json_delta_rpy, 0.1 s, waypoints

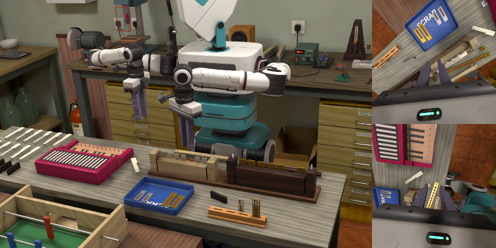R 315 -248 183, 0 0 -100, -100 1 0, 37. L 480 36 171, 0 -1 -100, -47 -88 1, 24. Base. Camera 1779 690 906, -81 -41 -41, -42 91 -8

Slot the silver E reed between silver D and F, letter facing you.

{"right": {"position": {"x": 0.9, "y": 0.7, "z": -0.3}}, "left": {"position": {"x": 47.3, "y": 88.5, "z": -1.1}, "rotation": {"roll": 0.2, "pitch": 0.1, "yaw": 35.9}}, "base": {"forward": 0.4, "left": -0.1, "turn_left": 0.0}}
